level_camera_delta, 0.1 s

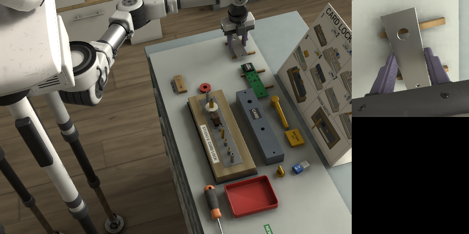R 119 1124 1264, -1 100 0, 97 1 24, 41. Base. Camera 2013, -7 77 64, 100 10 0

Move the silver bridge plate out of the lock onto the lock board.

R500509499500500500491 B500500500
